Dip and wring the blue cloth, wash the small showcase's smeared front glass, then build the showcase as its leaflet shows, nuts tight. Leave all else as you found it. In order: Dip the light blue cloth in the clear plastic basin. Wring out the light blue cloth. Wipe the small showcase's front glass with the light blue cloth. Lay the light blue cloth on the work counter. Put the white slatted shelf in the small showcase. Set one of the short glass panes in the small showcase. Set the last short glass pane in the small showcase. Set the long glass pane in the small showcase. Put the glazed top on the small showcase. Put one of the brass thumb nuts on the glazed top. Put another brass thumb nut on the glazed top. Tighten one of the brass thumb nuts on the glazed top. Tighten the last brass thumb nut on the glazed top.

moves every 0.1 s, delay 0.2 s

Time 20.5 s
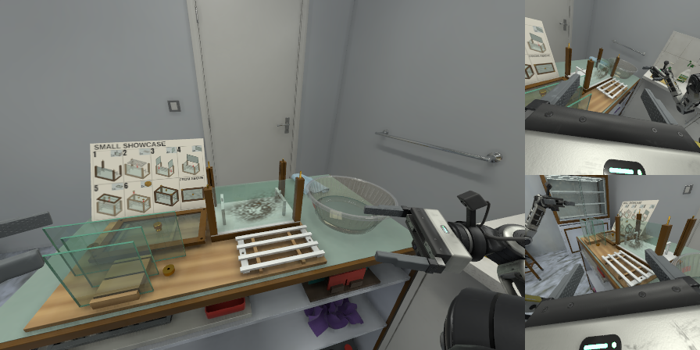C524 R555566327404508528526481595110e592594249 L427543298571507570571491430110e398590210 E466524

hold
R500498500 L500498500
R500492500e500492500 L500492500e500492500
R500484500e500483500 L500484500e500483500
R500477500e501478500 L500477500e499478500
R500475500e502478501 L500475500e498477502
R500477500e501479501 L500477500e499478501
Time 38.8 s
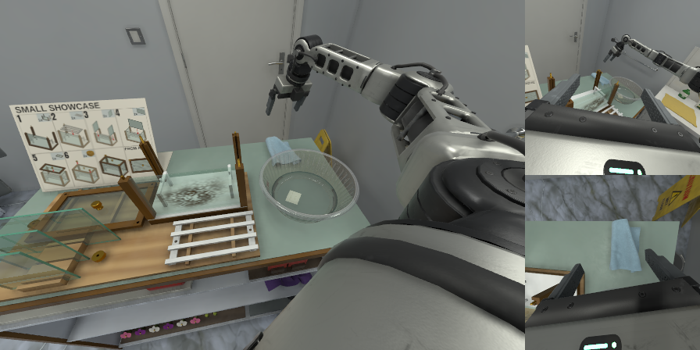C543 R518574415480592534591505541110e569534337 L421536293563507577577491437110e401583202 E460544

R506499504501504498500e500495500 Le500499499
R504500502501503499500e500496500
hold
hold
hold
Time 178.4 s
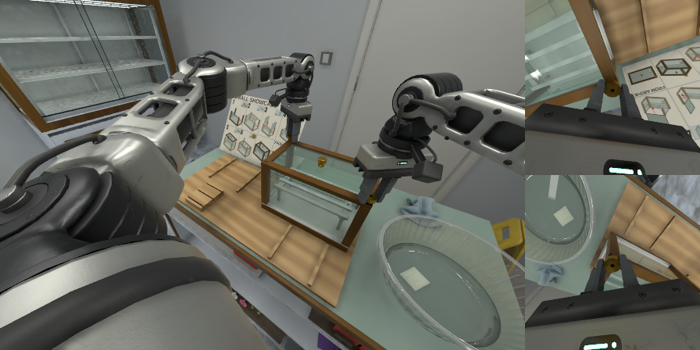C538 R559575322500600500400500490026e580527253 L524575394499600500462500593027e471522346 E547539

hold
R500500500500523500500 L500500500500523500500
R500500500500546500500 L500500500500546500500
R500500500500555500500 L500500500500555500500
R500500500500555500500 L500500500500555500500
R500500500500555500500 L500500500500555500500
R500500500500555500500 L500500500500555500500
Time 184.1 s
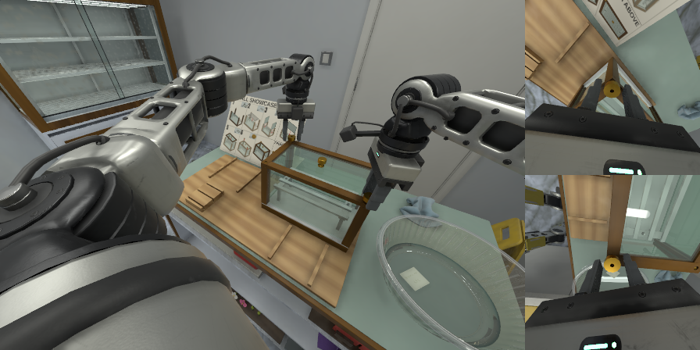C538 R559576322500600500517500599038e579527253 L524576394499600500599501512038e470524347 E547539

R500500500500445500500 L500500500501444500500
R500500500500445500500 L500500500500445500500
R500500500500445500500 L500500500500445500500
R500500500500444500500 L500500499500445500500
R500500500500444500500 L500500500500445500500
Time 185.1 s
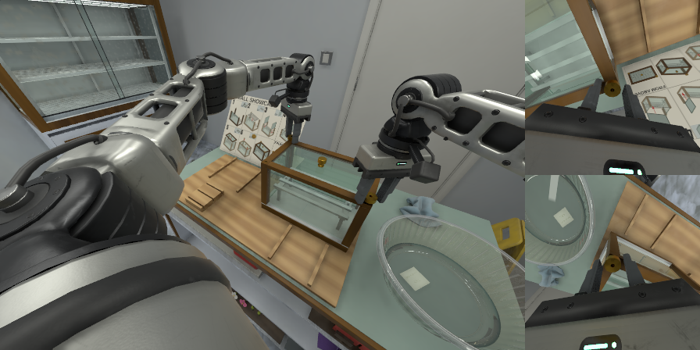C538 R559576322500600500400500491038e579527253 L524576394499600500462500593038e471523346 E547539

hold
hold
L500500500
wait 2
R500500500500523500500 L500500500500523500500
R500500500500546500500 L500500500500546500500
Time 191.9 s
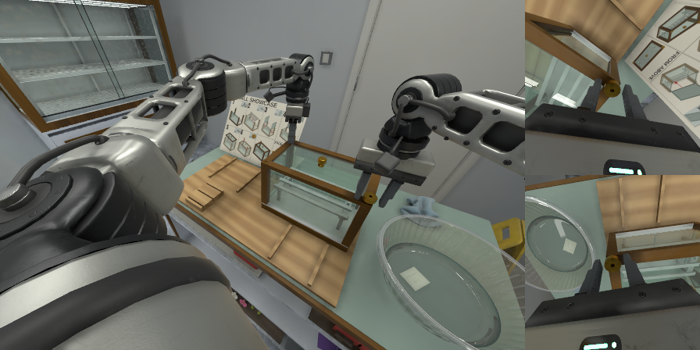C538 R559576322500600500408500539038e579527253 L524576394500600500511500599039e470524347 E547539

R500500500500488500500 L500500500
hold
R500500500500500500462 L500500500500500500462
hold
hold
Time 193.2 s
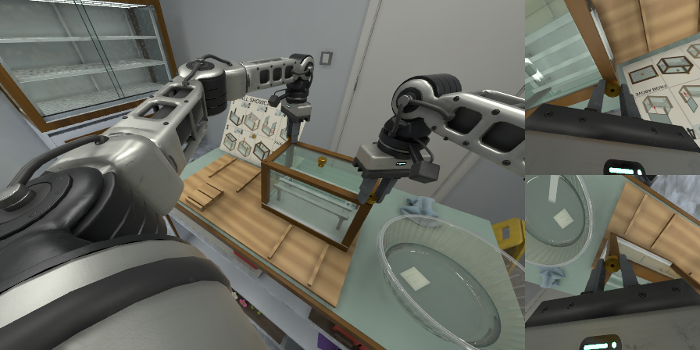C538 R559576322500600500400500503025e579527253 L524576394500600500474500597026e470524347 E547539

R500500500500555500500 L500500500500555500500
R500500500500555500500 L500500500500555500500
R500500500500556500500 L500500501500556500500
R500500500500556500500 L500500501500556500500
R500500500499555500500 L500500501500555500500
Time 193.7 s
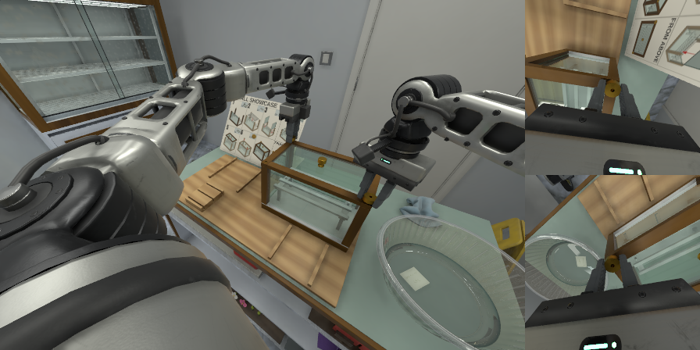C538 R559576322500600500450500587025e580527253 L524576394500600500569500573025e470524347 E547539

R500500500499555500500 L500500501500555501500
R500500500500555500500 L500500501500555501500
R500500500500555500500 L500500501500555501500
R500500500500556500500 L500500501500555500500
R500499500500556500500 L501500501500555500500e502498500
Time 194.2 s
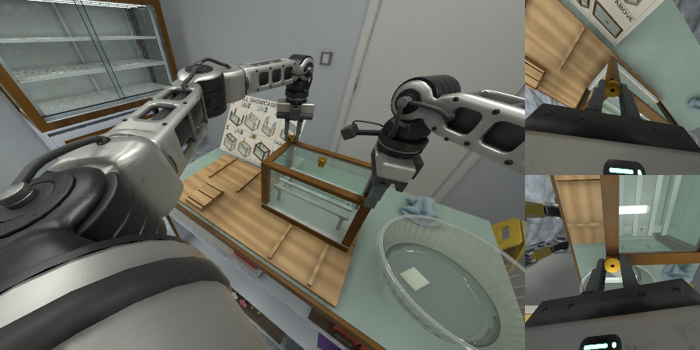C538 R559576322500600500549500587025e580526253 L524576394500600500598500478025e470525347 E547539

R500499500500555500500 L501500501500556501500
R500499500500555501500e500501501 L501500501500556501500
R500499500500555501500 L501500501500555500500
R500499500500555501500 L501499500500555500500
R500499500500556501500 L501499500500555500500
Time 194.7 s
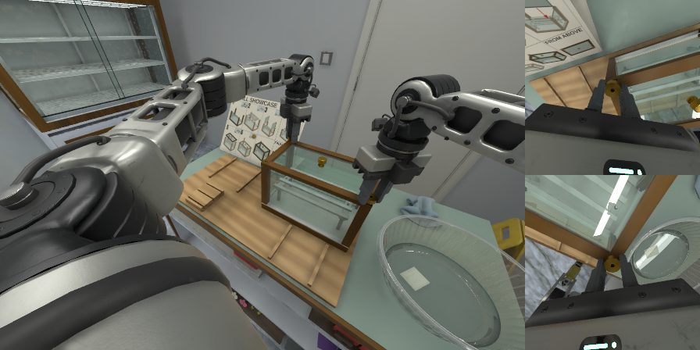C538 R559576322500600500600500503025e580526253 L524576394500600500532500405025e470525347 E547539

R500499500500556501500 L501499500500556500500
R500499500500555501500 L501499500499556500500
R500499500500555500500 L501499500499555500500
R500499500500556500500 L501499500500555500500
R500499500500556500500 L501499500500556501500
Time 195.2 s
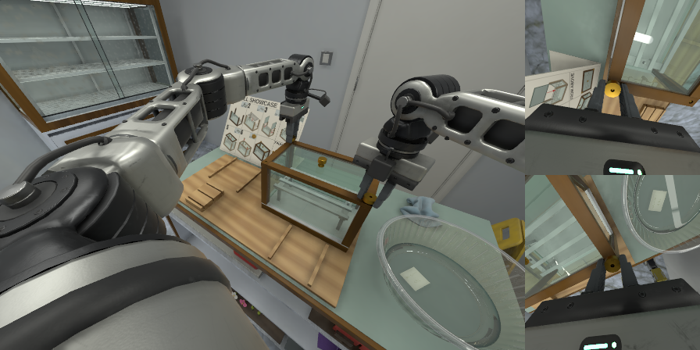C538 R559576322500600500554500416025e579525253 L524576394500600500435500424025e470526347 E547539

R500499500500555500500 L501499500500556501500
R500499500500555500500 L501499500500555501500
R500499500500555500500 L500499500499555501500
R500499500500552500513 L500499500499552501513e502497499
R500499500500533500500e500501500 L500500500500533500500
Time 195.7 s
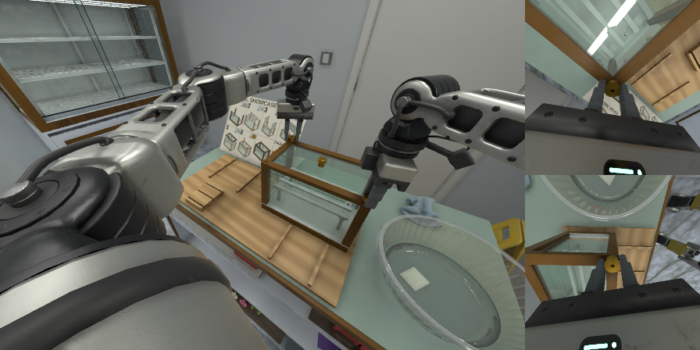C538 R559576322500600500456500410025e579524253 L524576394500600500401500516025e470527347 E547539

R500500500
hold
R500500500500500500500
hold
hold
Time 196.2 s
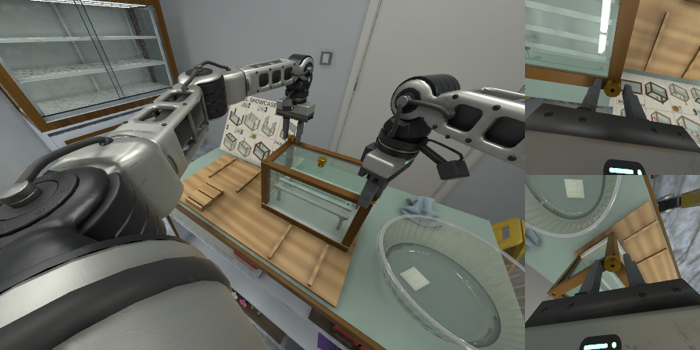C538 R559576322500600500419500442038e579524253 L524576394500600500421500561038e470526347 E547539

hold
R500500500500478500500 L500500500500478500500
R500500500500456500500 L500500500500456500500
R500501500500447500500 L500500500500447500500
R500501500500446500500 L500500500500447500500
R500500500500446500500 L500500500500447500500
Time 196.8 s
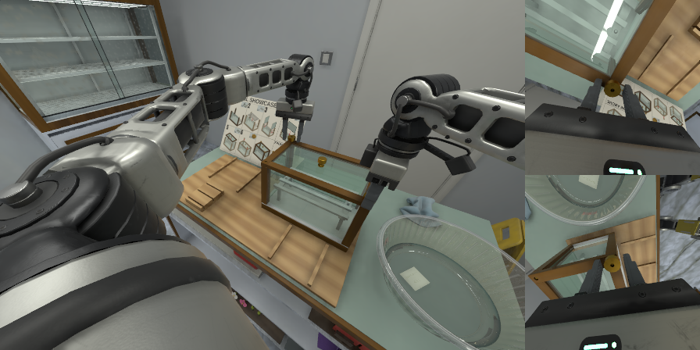C538 R559576322500600500449500414038e579524253 L524576394500600500403500524038e470526347 E547539

R500500500500446500500 L500500499500446500500e500496500
R500500500500447500500 L500500499500446500500
R500500500500447500500 L500500500501447500500
R500500500500446500500 L500501500500447500500
R500500500500446500500 L500500500500446500500
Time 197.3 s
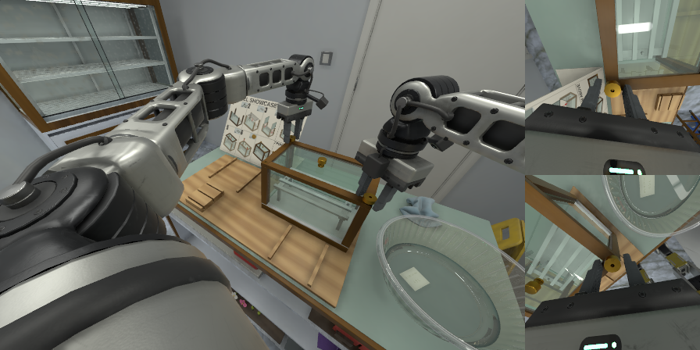C538 R559576322500600500544500410038e579526253 L524576394500600500427500432038e470526347 E547539

R500500500500446500500 L500500500500446500500
R500500500500447500500 L500500500501446500500
R500500500500447500500 L500500500501446500500
R500500500500446500500 L500500500500447500500
R500500500500446500500 L500500500500447500500
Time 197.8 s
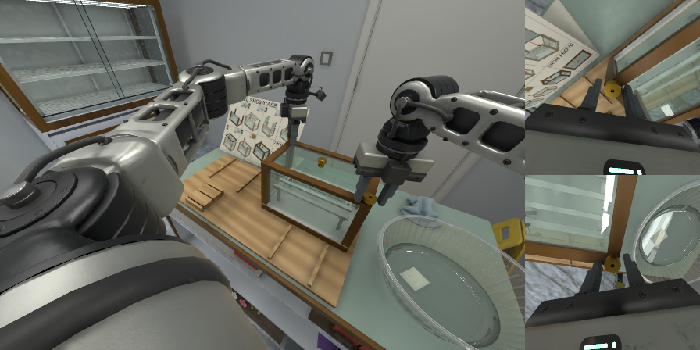C538 R559576322500600500599500488038e579526253 L524577394499600500518500402038e470526347 E547539

R500500500500447500500 L501500500500446500500e501497499
R500500500500447500500 L500500500501446500500
R500500500500446501500 L500499500501447500500
R500500500500446501500 L500500500500447500500
R500500500500446500500 L500500500500446500500
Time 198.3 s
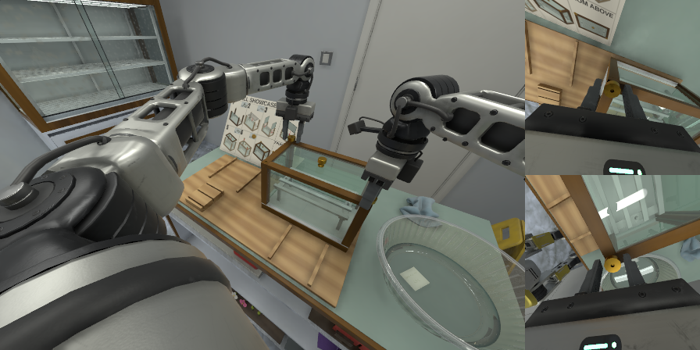C538 R559576322500600500563500577038e579527253 L524576394499600500592501462038e470525347 E547539

R500500500500446500500 L500500500501446500500
R500500500500447500500 L500500500501447500500
R500500500500447500500 L500500500500447500500
R500500500500446500500 L500500500500446500500e501496499
R500500500500446500500 L500500500500446500500
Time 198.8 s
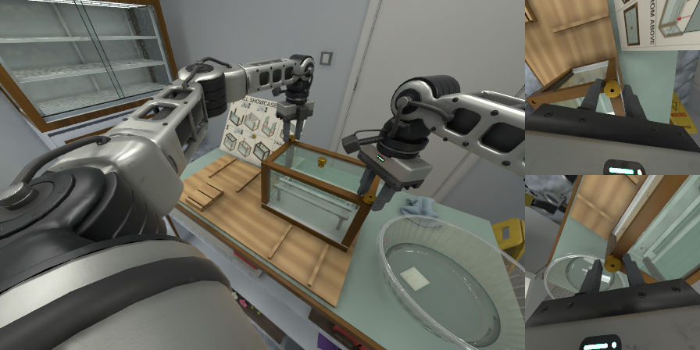C538 R559576322500600500460500592038e580527253 L524576394499600500576500565038e470525347 E547539

R500500500500447500500 L500499500500446500500
R500500500500447500500 L500500500500446500500
R500500500500450500500 L500500500501450500500
R500500500500468500500 L500500500501469500500
L500500500500489500500
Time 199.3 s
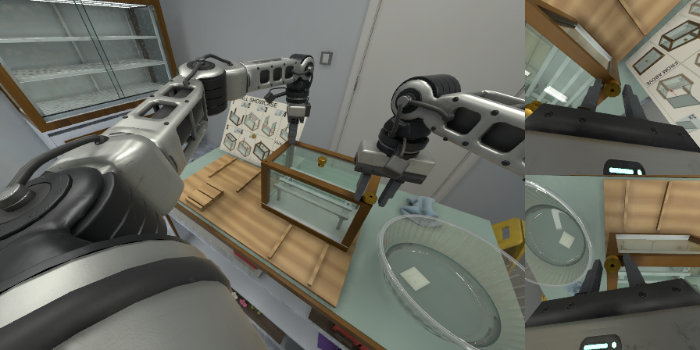C538 R559576322500600500404500527038e579527253 L524576394499600500497500600038e471523346 E547539

hold
R500500500500500500462 L500500500500500500462
hold
hold
hold
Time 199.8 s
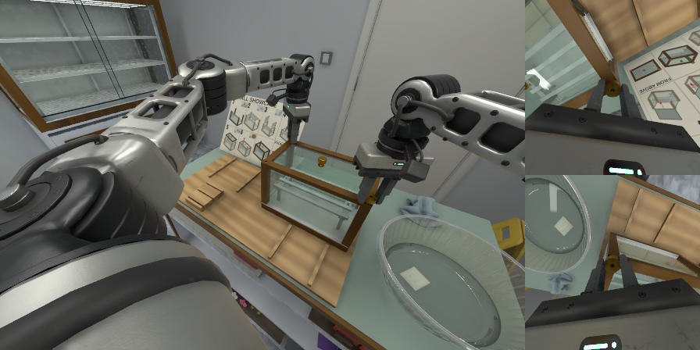C538 R559576322500600500400500508025e579528253 L524576394499600500479500598026e470523346 E547539

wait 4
L499500500
hold
hold
R500500500500523500500 L499499500500523500500
R500500500500546500500 L499499500500546500500
R500500500500554500500 L499499500499554500500
R500500500500555500500 L499499500499555500500
R500500500500555500500 L500499500500556500500
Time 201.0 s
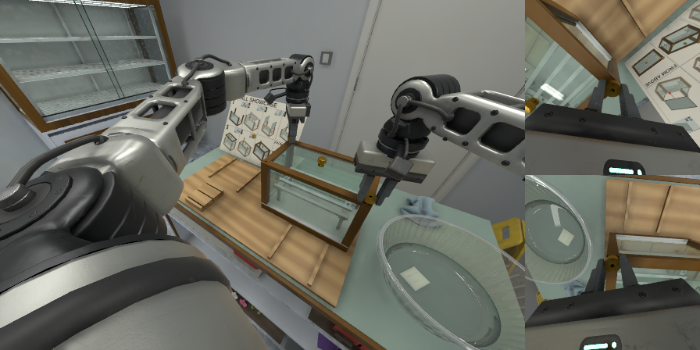C538 R558576322500600500408500540025e579527253 L524576394500600500511500599026e470524347 E547539

R500499500500555500500 L500499500500555500500
R500499500500555500500 L500499500500555500500
R500499500500555500500 L500499500500555500500e501496500
R500499500500556500500 L500499500500555500500
R500499500500556500500 L500499500500555500500
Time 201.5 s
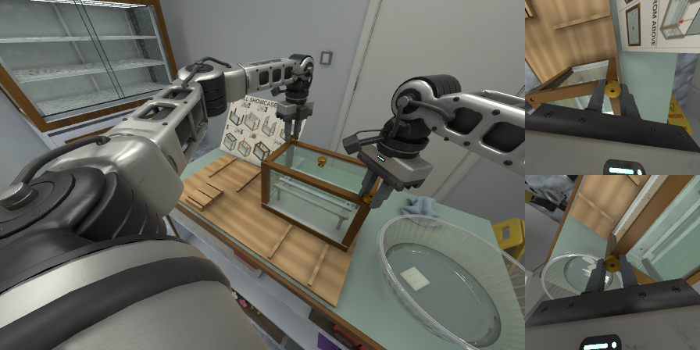C538 R559576322500600500486500599025e580527253 L524576394500600500591500542025e470525347 E547539

R500499500500555500500 L500499500500555500500
R500499500500555500500 L500499500500556500500
R500499500500555500500 L500499500500556500500
R500499500500555500500 L500499500500555500500
R500499500500555500500 L500499500500555500500
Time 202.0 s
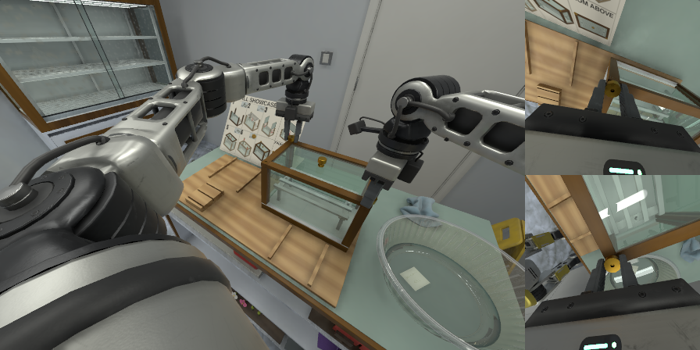C538 R559576322500600500577500563025e580526253 L524576394500600500583500444025e470525347 E547539

R500499500500555500500 L500499500500555501500
R500499500500555500500 L500499500500556501500
R500499500500556501500 L500499500500556500500
R500499500500556501500e500501501 L500499500499557500500
R500499500500553500500 L499499500500553500500
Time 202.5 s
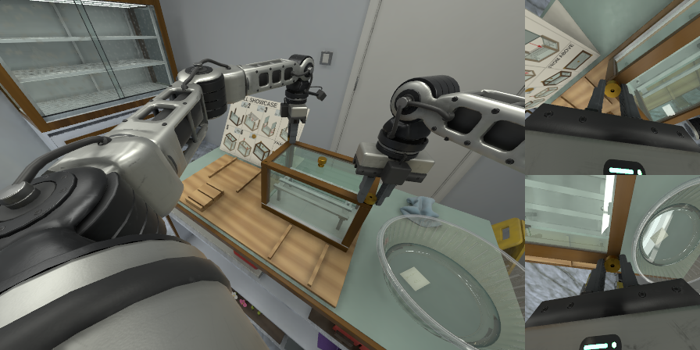C538 R559576322500600500595500468025e579525253 L524576394500600500497500400026e470526347 E547539

R500499500500534500500 L500500500500534500500
R500499500500514500500
L500500500500502501500
hold
hold
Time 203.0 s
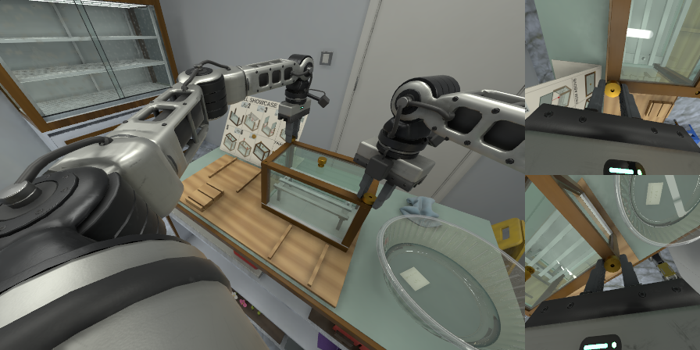C538 R559576322500600500551500414027e579525253 L524576394500600500432500426026e470526347 E547539

hold
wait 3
R500499500500513500500 L500500500500513500500
R500499500500523500500 L500500500500523500500
R500499500500518500500 L500500500500519500500
hold
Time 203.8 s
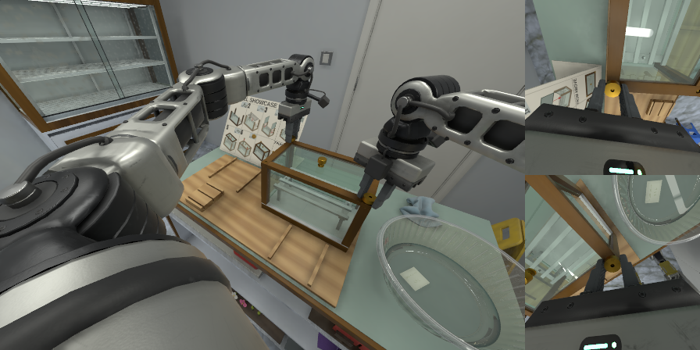C538 R559576322500600500545500411027e579525253 L524576394499600500428500431026e470526347 E547539

hold
hold
L500500500500514500500
L500500500500524500500
L500500500500519500500
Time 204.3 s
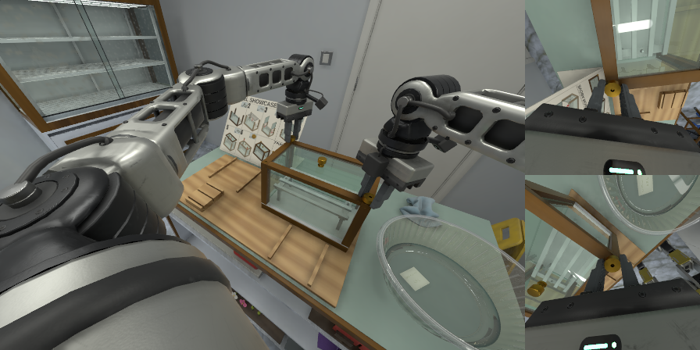C538 R559576322500600500530500405026e579525253 L524576394499600500418500443027e470526347 E547539

hold
hold
hold
R500499500500509500500
R500499500500516500500
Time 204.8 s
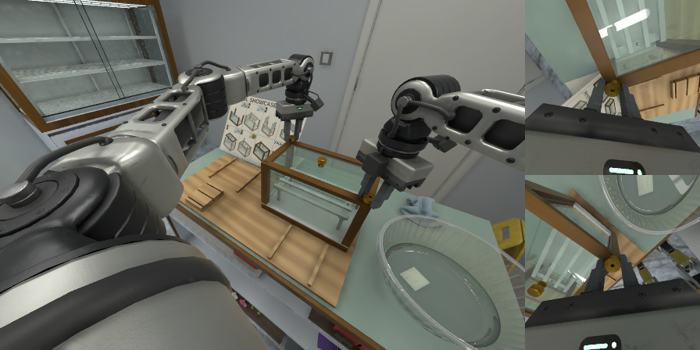C538 R559576322500600500530500405026e579525253 L524576394500600500407500464027e470526347 E547539

R500499500500512500500
hold
R500499500500501500500
hold
hold
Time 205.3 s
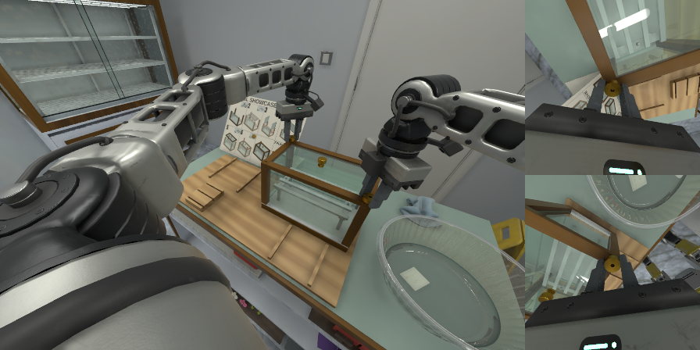C538 R559576322500600500515500401025e579525253 L524576394500600500407500464027e470526347 E547539

R500499500500508500500
R500499500500516500500
R500499500500513500500
hold
hold
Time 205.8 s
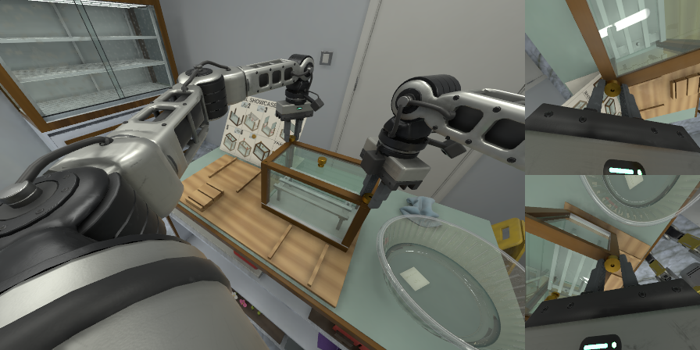C538 R559576322500600500504500400026e579525253 L524576394500600500407500464027e470526347 E547539

R500500500500501500520 L500500500500500500519
hold
hold
hold
hold
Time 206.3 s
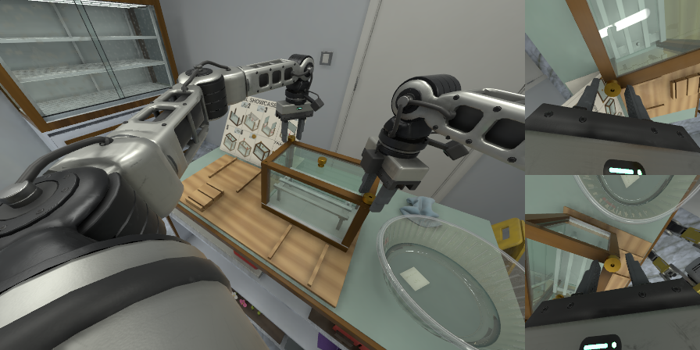C538 R559576322500600500500500400046e579525253 L524576394500600500407500464046e470526347 E547539

hold
R500497500 L500497499
R500484500 L500484499
R500470499501499500503 L498469499500499499503
R499465494502496499500 L493465495500496498500
R500469488504493499504 L487469491501493496503e475486499
R499475482506489498500 L479475486502489494500
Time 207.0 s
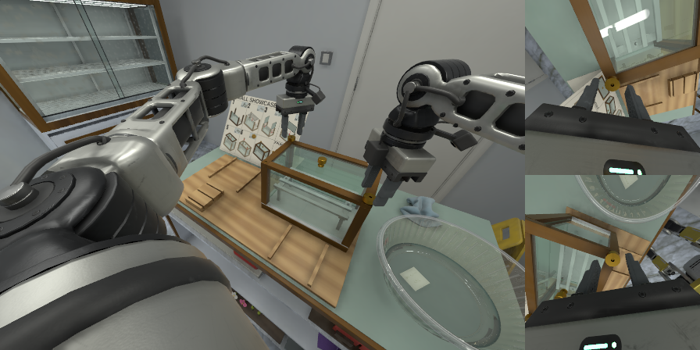C539 R559570322500600500500500400048e579521253 L524570394500600500407500463049e470524346 E547539

R499478478508486498504 L472478482503485492504
R499479475509484498500 L469480480503484491500
R499480475509483498504 L469480480503484491504
R499480475508483498500 L470480480503483492500
R499481477507485498500 L472481481502484492500
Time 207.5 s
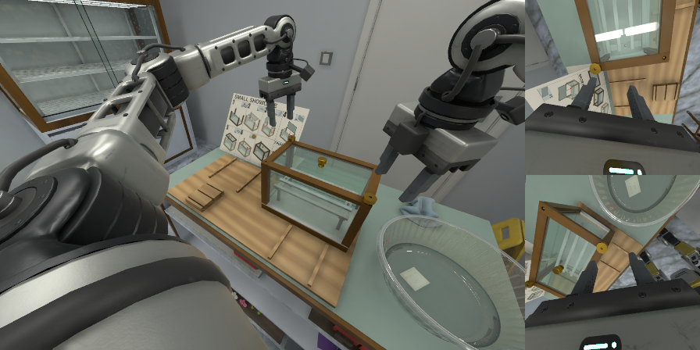C538 R558556312502599513521513403056e590514242 L512556386511599506418513444056e448521345 E547539

R499489486505491499500 L482488488501490495500
R500497495
hold
R501501501499500500500 L500501501
hold
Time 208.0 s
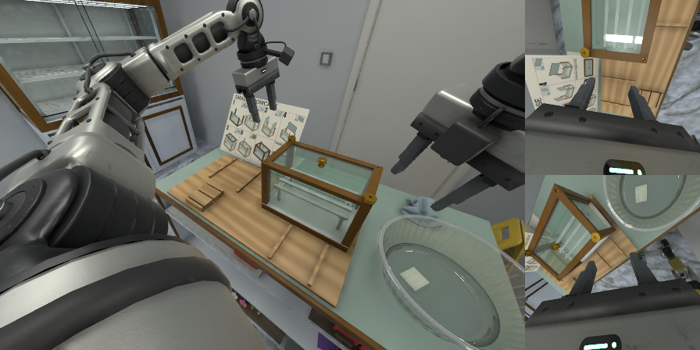C538 R558548303501597525541522412060e597512232 L501548379520597514433524429060e432524340 E547539

hold
R500500500
hold
hold
hold
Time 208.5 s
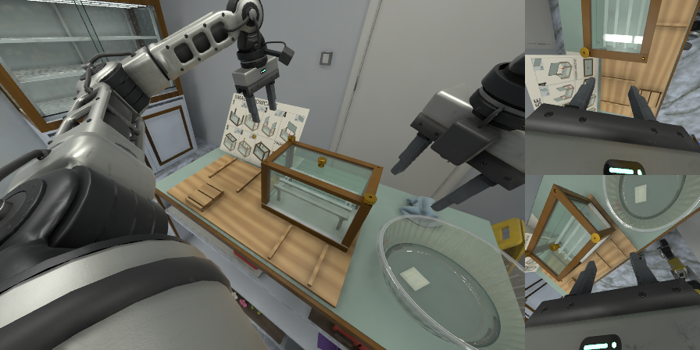C538 R558549303501597524541522412060e597512232 L501548379520597513433523429060e432524340 E547539

hold
hold
hold
hold
hold
